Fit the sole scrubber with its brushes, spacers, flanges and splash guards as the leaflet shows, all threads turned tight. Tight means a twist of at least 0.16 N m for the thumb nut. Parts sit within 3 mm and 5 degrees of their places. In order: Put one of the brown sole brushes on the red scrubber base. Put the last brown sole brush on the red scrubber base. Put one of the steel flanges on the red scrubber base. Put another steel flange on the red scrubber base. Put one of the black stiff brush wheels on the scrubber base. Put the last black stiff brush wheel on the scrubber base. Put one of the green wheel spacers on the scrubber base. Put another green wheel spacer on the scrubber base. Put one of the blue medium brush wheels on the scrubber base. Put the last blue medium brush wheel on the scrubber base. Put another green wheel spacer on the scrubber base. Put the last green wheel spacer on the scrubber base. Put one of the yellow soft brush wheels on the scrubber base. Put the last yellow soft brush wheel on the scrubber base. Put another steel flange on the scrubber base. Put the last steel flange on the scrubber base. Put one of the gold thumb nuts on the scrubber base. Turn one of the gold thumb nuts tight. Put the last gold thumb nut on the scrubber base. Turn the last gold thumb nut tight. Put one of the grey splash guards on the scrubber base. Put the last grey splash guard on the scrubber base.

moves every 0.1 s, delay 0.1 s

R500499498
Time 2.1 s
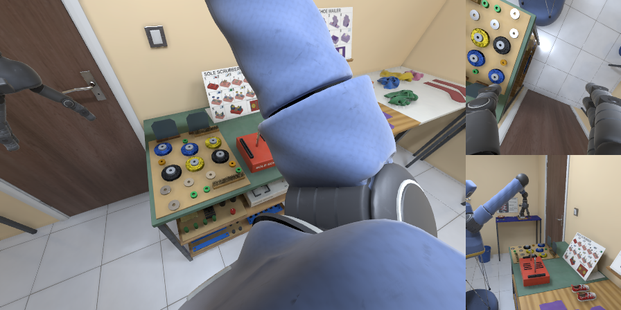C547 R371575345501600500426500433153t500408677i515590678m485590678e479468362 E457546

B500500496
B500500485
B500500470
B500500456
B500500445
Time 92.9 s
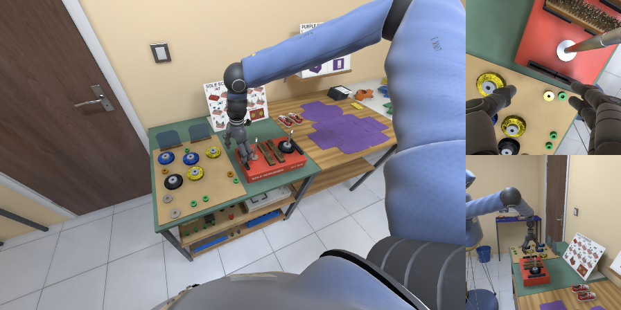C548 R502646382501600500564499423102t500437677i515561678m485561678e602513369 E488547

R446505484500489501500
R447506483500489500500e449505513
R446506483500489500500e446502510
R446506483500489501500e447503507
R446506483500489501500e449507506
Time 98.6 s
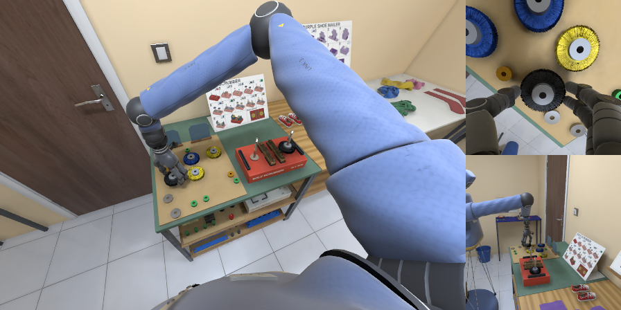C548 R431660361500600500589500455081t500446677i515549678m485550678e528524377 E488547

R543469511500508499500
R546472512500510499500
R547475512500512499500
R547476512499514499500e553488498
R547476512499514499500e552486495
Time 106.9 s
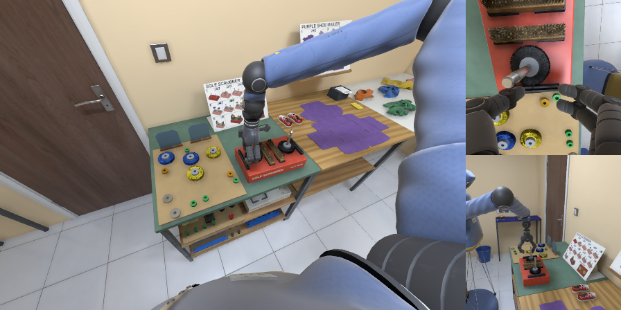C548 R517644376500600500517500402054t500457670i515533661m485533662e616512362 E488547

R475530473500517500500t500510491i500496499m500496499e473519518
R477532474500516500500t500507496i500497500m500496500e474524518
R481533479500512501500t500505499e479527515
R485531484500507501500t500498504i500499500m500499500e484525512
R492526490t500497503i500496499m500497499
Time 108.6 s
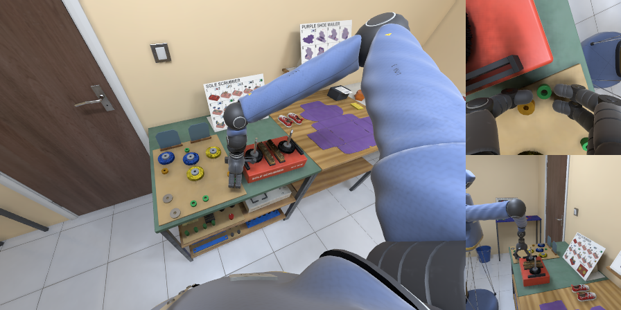C548 R504670362500600499489499401033t500471659i515526660m485527660e597530375 E488547

R500503499
R499504499
R499504499
R499503499
R500502499
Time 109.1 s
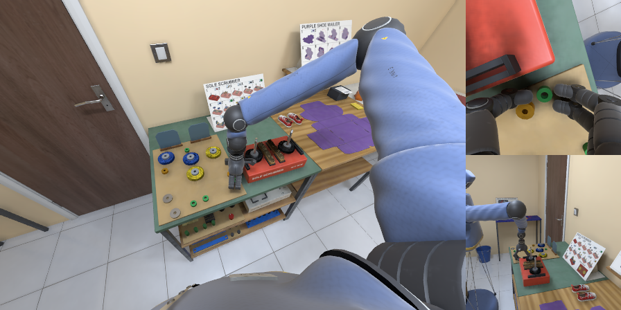C548 R504673362500600500489500401033t500471659i515526660m485527660e597532375 E488547

R500500499
hold
hold
Rt500505500i500495500m500495500
hold
Ri500495500
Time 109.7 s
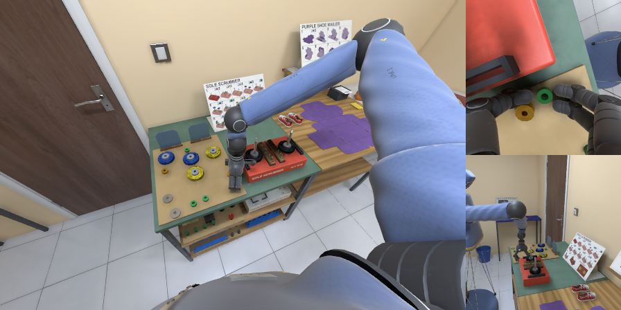C548 R505674362500600500489500401032t500472659i515526660m485527660e597533375 E488547

Rt500503500i500495500m500495500
Ri500495500m500495500
Rt500503500i500495500
Rt500499500i500500499m500495500
Ri500501500
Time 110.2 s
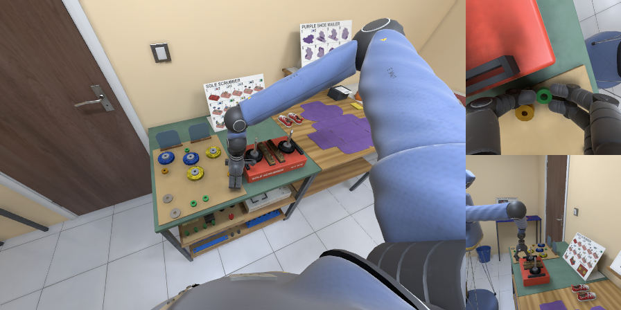C548 R505674362500600500489500401019t500477659i515519661m485519660e597533375 E488547

Rt500501499i500498499m500499500
Rt500505498i500495499m500499499
hold
Ri500497499
R499497499i500496498m500498498
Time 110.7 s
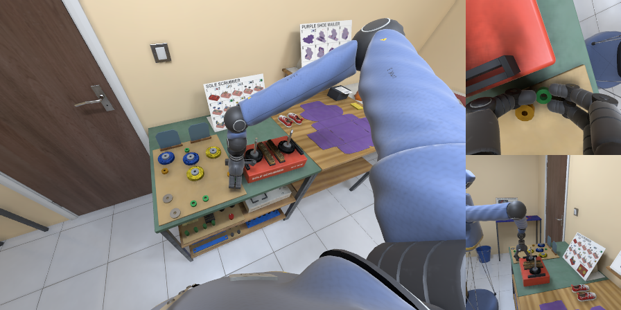C548 R505674362500600500489500401018t500477658i515518660m485518660e597533375 E488547

R499493499t500505498m500497498
R499486499e504490497
R500478499t500506498i500494498m500496499e506483495
R501466500e510476492
R502454500500499500500e515471489
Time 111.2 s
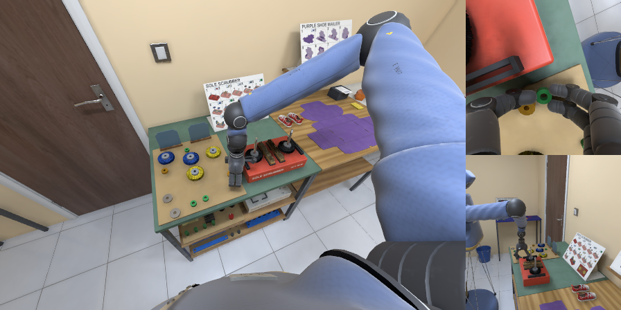C548 R505668362500600500489500401018t500478658i515518660m485518660e598528374 E488547

R505447503500497500500i500494497m500495498e520467485
R510444506499495500500i500493496e524466481
R515446509499493500500t500506497m500494497e528469478
R520448512499492499500i500492496e531473477
R527454516499492499500e535477474
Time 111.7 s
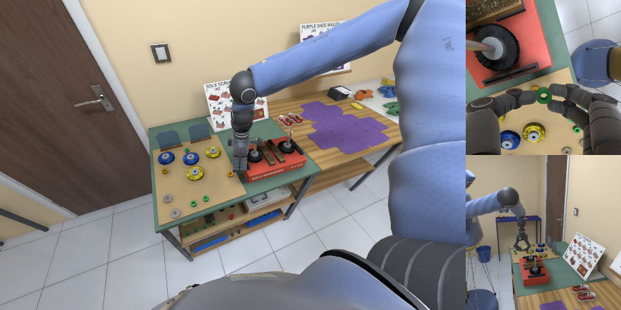C548 R509642365499600499496499400017t500478658i515518661m485518660e608511366 E488547

R533459520499491499500e538482473
R538466523499491499500e539490474
R542474525499491499500e538495475
R545482527499491499500e536500476
R546488529500492499500e533504478
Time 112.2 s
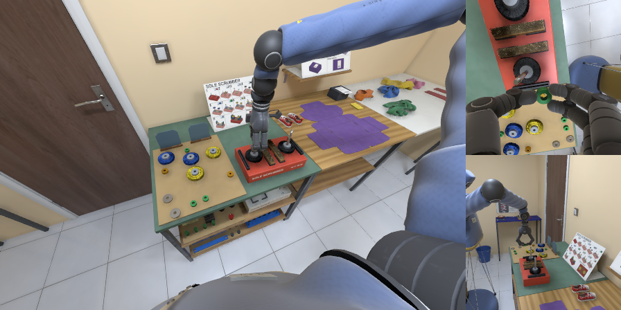C548 R527623376499600497512498401017t500478658i515518660m485518660e628503351 E488547

R547493529500492499500e530506480
R548495529500491499500e527507482
R547495528500492499500e523507484
R547496528500494498500e520508486
R545499527500495498500e518509488
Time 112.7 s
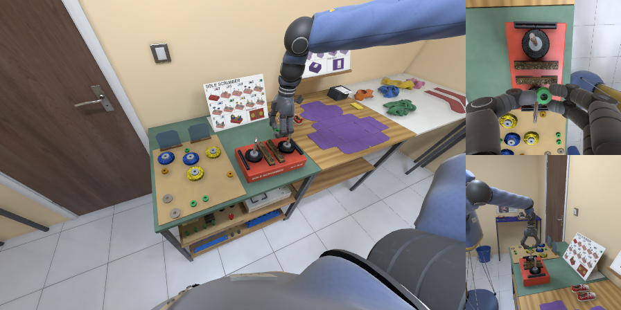C548 R552619391500600496527496404017t500478658i515518660m485518660e643505340 E488547

R542503526e515510491
R532507520501499499500e511509494
R519511511
R507510504
Rt500504500i500494497m500496498
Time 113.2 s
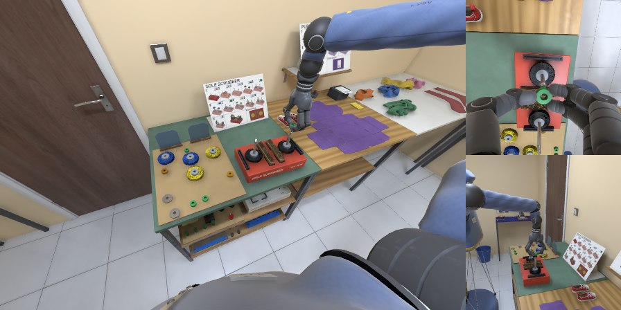C548 R572622402500600495532496405017t500478658i515518660m485518660e650509335 E488547

R499500499
hold
Rt500504498
R499500499
R499502498
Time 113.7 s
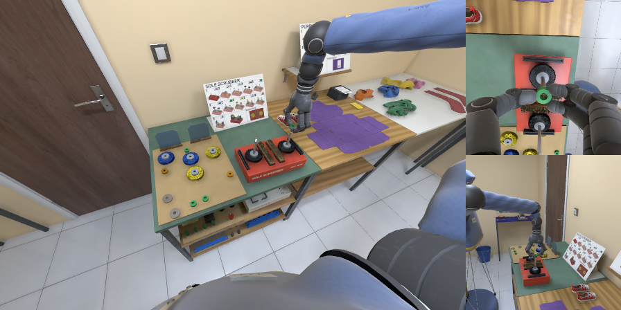C548 R572623403501600496532496405018t500477659i515518660m485518660e650510335 E488547

R499503497
R499503497
R499504498
R499504499
R499504499
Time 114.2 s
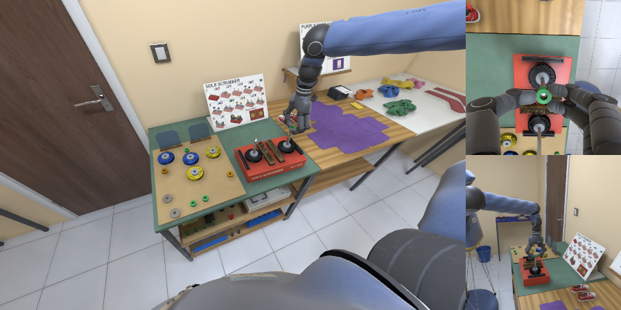C548 R572625402501600496532496405018t500478659i515518660m485518660e650511336 E488547

R499503499
R499504499
R499504499
R499504499
R499504499
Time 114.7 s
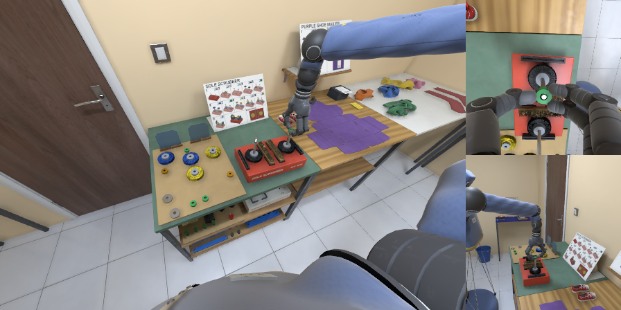C548 R572628402501600496532496405018t500478659i515518660m485518660e650512337 E488547

R500504498
R500504498
R499503499t500505498
hold
Rm500495497
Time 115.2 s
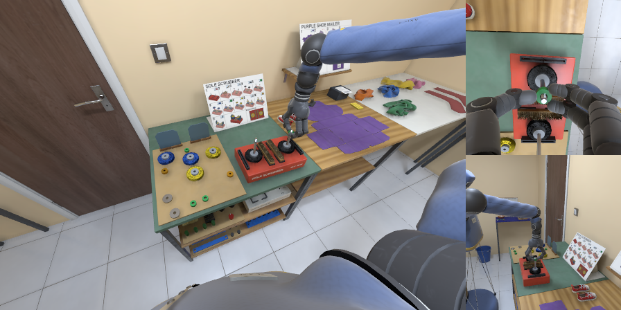C548 R572631402501600496532496405018t500478659i515518660m485518660e650514337 E488547

Ri500493496
hold
R499503499
R499513499e498505504
R499522499
R499528499
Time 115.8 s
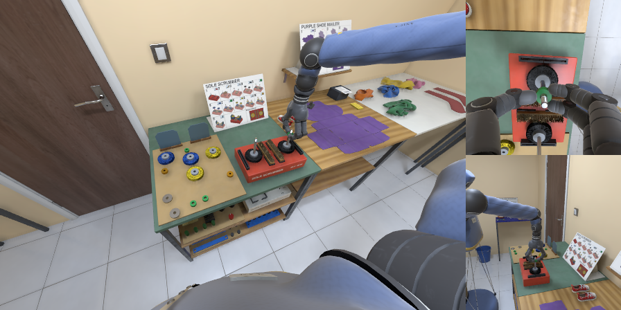C548 R572635403501600496532496405018t500478659i515518660m485517660e650514338 E488547

R499529499
R499526499
R499520499
R499512499
R499505499e499502502
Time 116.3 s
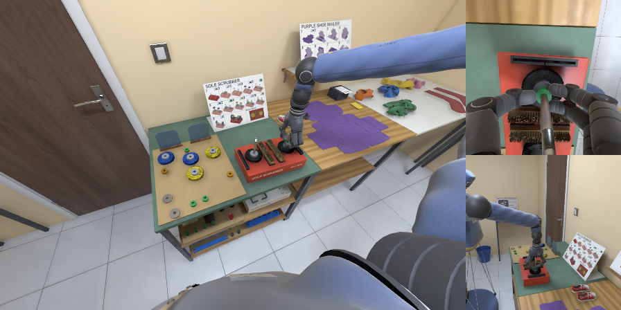C548 R572649402501600496532496405018t500478659i515518660m485518660e649522341 E488547

R499501499
hold
Rt500506498i500492496
Rm500494497
Rt500503499i500496498m500497499
R499499499t500499500i500499500m500499500
R499494499t500498500i500501500m500502500
R499486499t500497500i500503500m500503500
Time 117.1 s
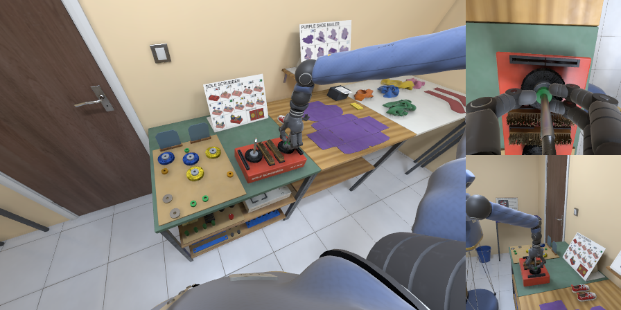C548 R572650403501600496532496405019t500477659i515518660m485518660e648521342 E488547

R497473497t500496500i500504500m500504500
R494460495t500493500i500509500m500509500
R487453490t500496500e498481494
R477453484e493477497
R466460478e488479502
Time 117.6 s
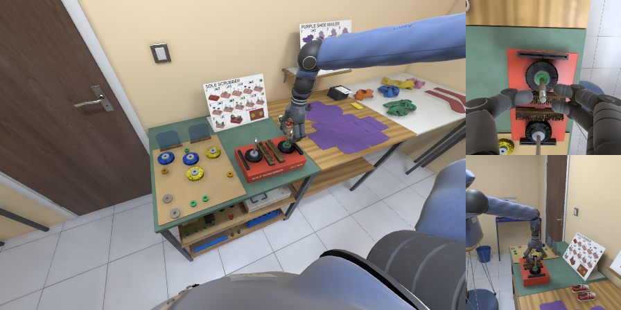C548 R568633400501600497531497405034t500470659i515527660m485527660e649515338 E488547

R459470474e484483507
R455481471500499500500e481486510
R452488470e478488513
R451495468e477492516
R451499468e473494519
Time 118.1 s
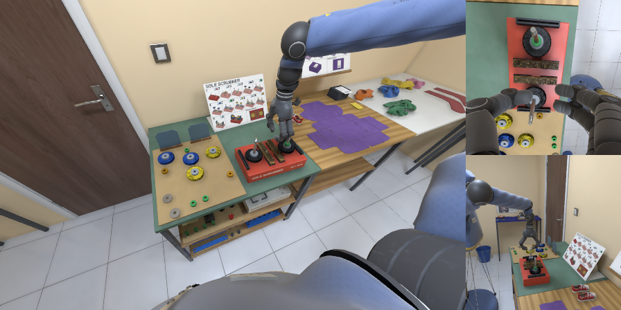C548 R544621385501600498532497405035t500470659i515528660m485528660e637503344 E488547

R451503469e471496520
R451505469500500501500e468497521
R451508468e466499522
R451509468500500501500e463500522
R452512469e460503523
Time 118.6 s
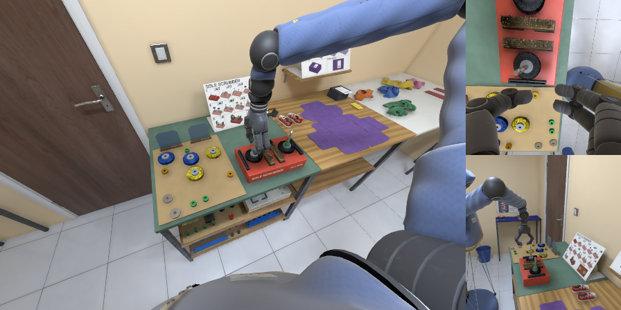C548 R521624371501600498532498405035t500470659i515528660m485528660e622500353 E488547

R452513469500500501500e458504523
R453515469e455507523
R453517470500500501500e453509522
R454519471e451511521
R455522471501500501500e450513520
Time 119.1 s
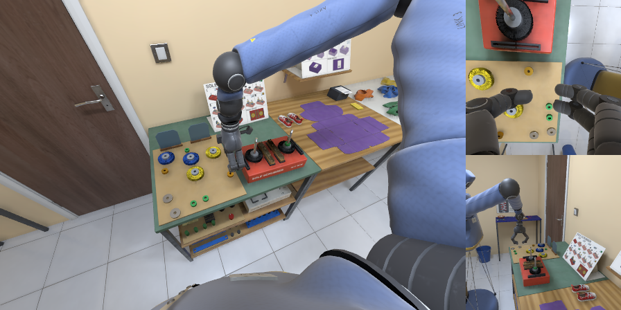C548 R497632355501600499532498405035t500470659i515528660m485528660e597501366 E488547

R457526471e448518519
R459529473e450523518
R463534476e452528516
R467540479500500501500e454532514
R474544483e463536513
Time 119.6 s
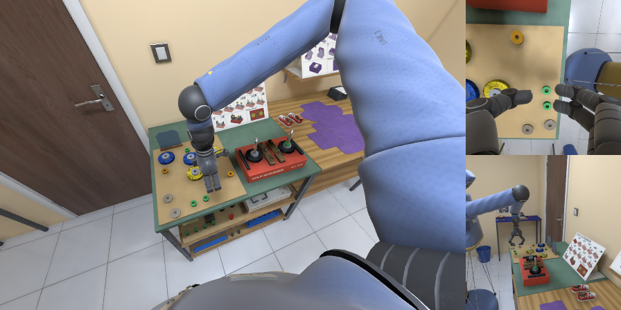C548 R476648342501600499532499405035t500470659i515528660m485528660e567510376 E488547

R483544488e474538511
R491538493e486535509
R496526497e493523505
R499514499e500513503
hold
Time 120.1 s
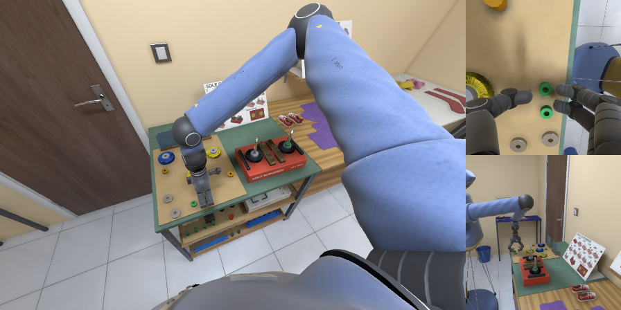C548 R469668338501600499532499405035t500470659i515528660m485528660e552526381 E488547

hold
hold
hold
R500500499
R500503498
R500504498
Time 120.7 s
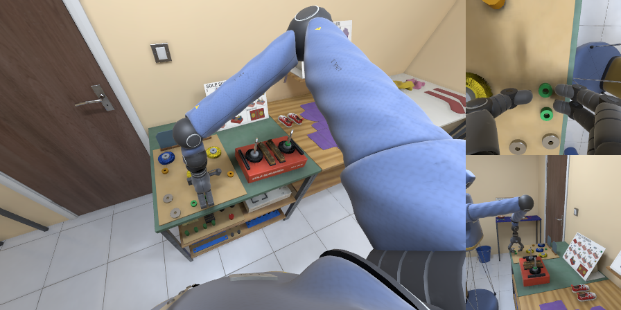C548 R469668338500600499532499405035t500470659i515528660m485528660e552528381 E488547

R500504498
R500504499
R500504499
R499504499
R499504499
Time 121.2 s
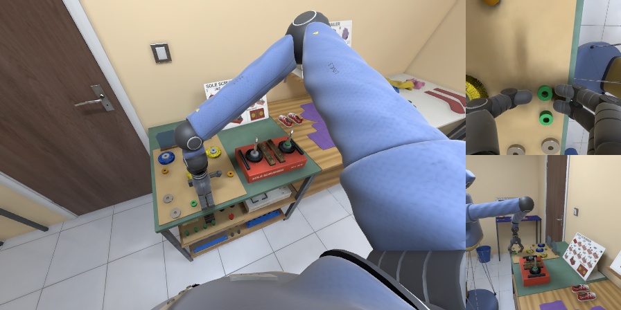C548 R470671338500600499532499405035t500470659i515528660m485528660e552530382 E488547

R500504499
R500504499
R500503499
R499501499
hold
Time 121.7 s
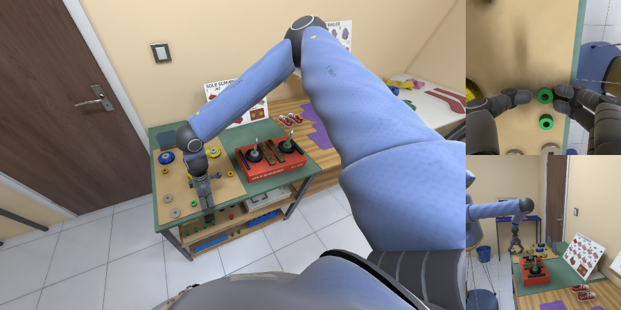C548 R470674338500600499532499405035t500470659i515528660m485528660e552532382 E488547

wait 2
Rt500508500i500495500m500495500
hold
Ri500495500
Ri500495500m500495500
Ri500495500m500495500
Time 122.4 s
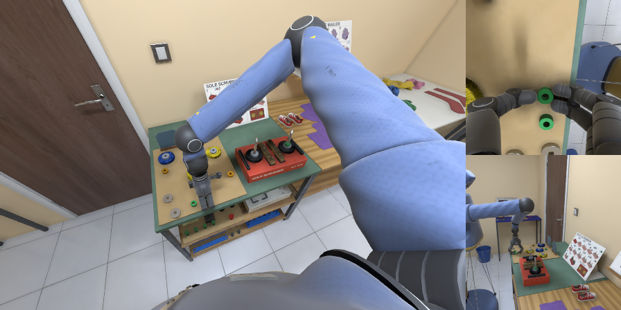C548 R470674338500600499532499405023t500478659i515523660m485523660e551532382 E488547

Rt500501500i500495500m500495500
Rt500497500i500500499m500495500
Rt500500499i500499499m500499500
Rt500503498i500497498m500498499
Rt500506497i500495498m500498498
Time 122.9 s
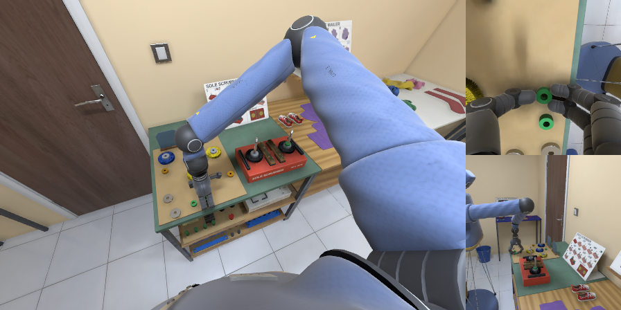C548 R470674338500600500532500405020t500477659i515520660m485519660e551532382 E488547

R500497499t500503499i500497499m500499499
R500493499t500503499
R501486500t500503499i500497499m500498499
R503478501
R509470507t500505498i500495498m500496498e520475495
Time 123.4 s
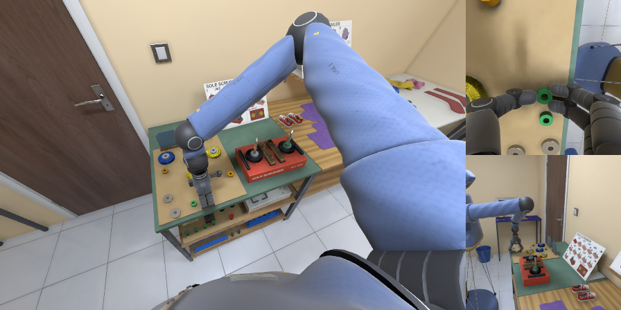C548 R470670338500600500532500405019t500478658i515519660m485519660e553530382 E488547

R518464515
R526461523i500494498
R531463526t500505498m500495498
R532466528t500506498e553476487
R533469529499500499500i500494497e551478485
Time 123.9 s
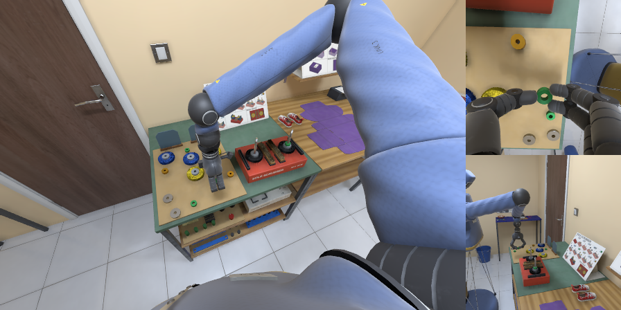C548 R482652348500600500532500405018t500479658i515519660m485519660e571516377 E488547

R534469530i500493497m500494498e550481483
R535470530499500499500e549484482
R535470530e547485481
R534470530499500499500e543486480
R534469530e540488480
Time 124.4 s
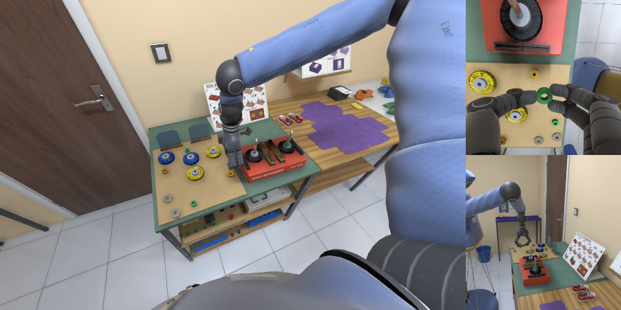C548 R501636365500600498532498405017t500479658i515519660m485518660e597505368 E488547

R534469530e536490480
R535471530500500499500e534490480
R536473530e531492480
R533479528500500499500e526494483
R529488525e520499488
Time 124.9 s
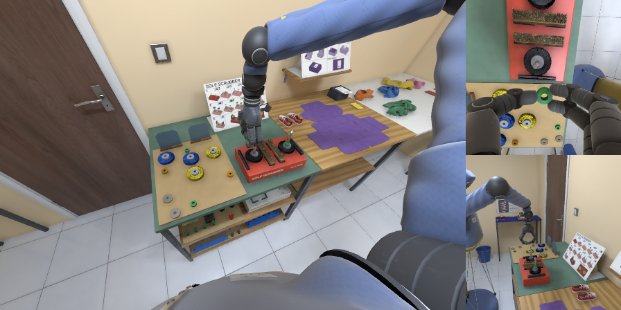C548 R520621381500600496532497405017t500479658i515519660m485518660e617499356 E488547

R520499518e513506495
R510508509e506509501
R504510503
R500505500
hold
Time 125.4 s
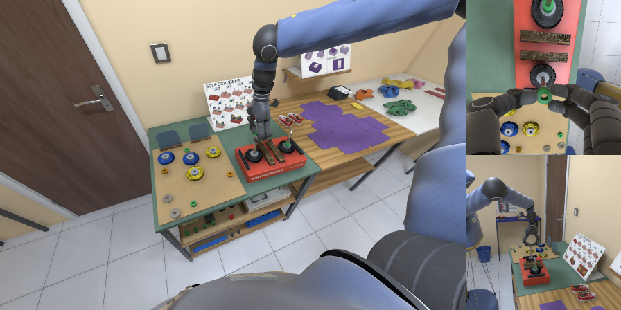C548 R528623388501600496532496405017t500479658i515519660m485518660e623501353 E488547

hold
hold
R500500498
R500502498
R499503498
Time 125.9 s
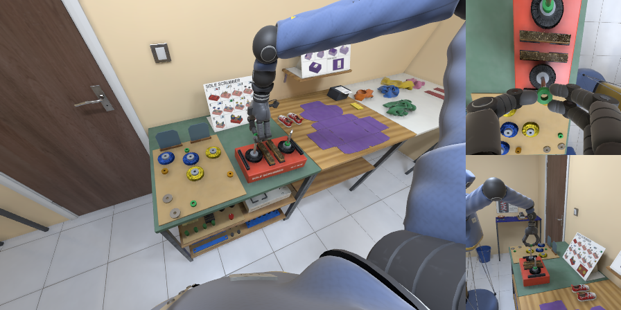C548 R528624388501600496532496405017t500479658i515519660m485518660e623501353 E488547

R499503499
R499504499
R499504499
R499504499
R499504499
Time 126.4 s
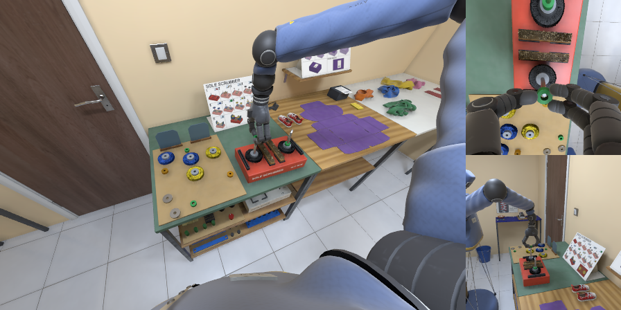C548 R528626388501600496532496405017t500479658i515519660m485518660e623502354 E488547

R499504498
R499504498
R499504499
R499504499
R499504499
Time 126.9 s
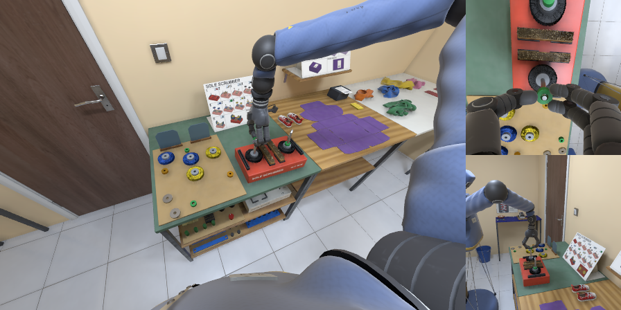C548 R527629388501600496532496405017t500479658i515519660m485518660e622504355 E488547

R500504499
R500503499
hold
Rt500505499i500492496m500494497
hold
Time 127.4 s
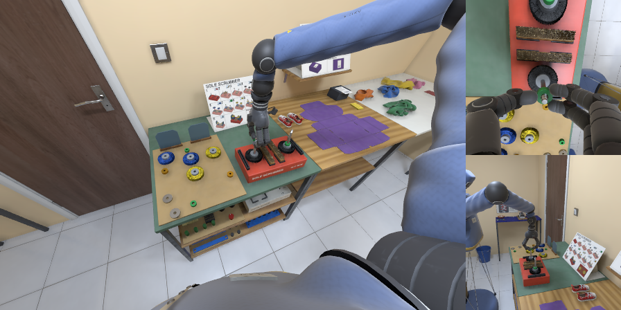C548 R528631387501600496532496405017t500479658i515519660m485518660e622506356 E488547

hold
R499508499
R499519499e497510506
R499527499
R499529499
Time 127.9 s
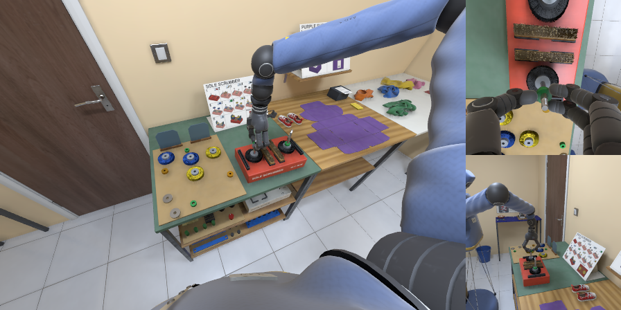C548 R528637388501600496532496405017t500479659i515518660m485518660e622507357 E488547

R499528499
R499525499
R499516499
R499509499
hold
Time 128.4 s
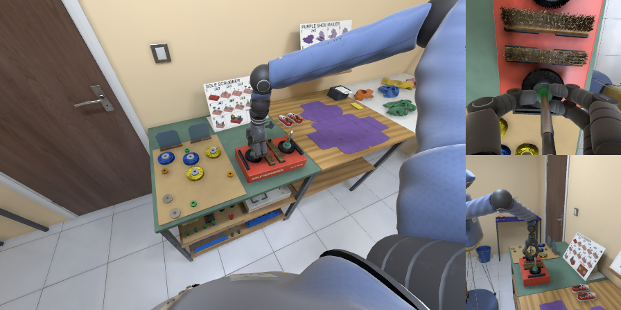C548 R528649387501600496532496405017t500479659i515518660m485518660e620515361 E488547

R499501499
hold
hold
Rt500503499i500496499m500497499
R499498499t500501500i500499500m500499500
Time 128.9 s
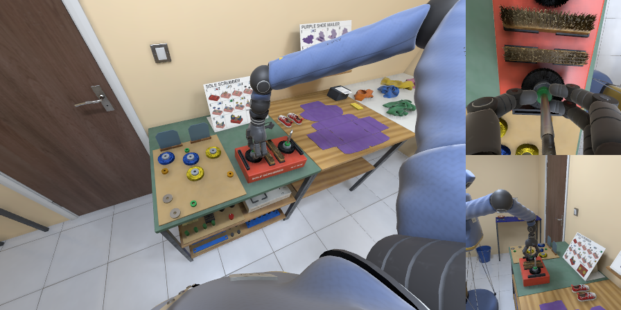C548 R528650387501600496532496405017t500478659i515518660m485518660e620516361 E488547

R499490499t500498500i500501500m500502500e501494497
R499479499t500497500i500503500m500503500e503488494
R495463499500501500500t500496500i500504500m500504500e501481492
R489453499500502500500t500493500i500509500m500509500e498477492
R477452501500505500500t500487502i500516503m500516503e487476497
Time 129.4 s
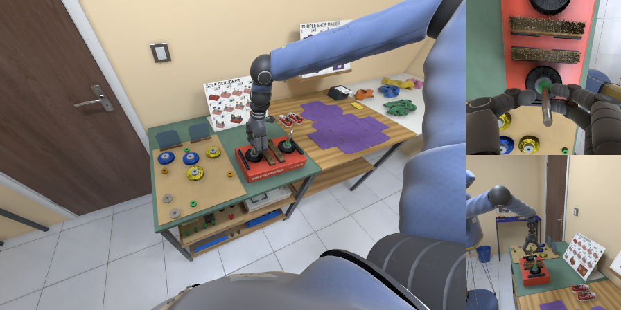C548 R526639387501600497531497405024t500475659i515522660m485521660e620510359 E488547

R466460503500507499500t500485510i500522516m500523516
R453475505500510499500t500474517i500524517m500525517
R445489506500513500500t500474514i500527513m500527513
R443503506501514500500e453504521
R444511505501514501500e452509521
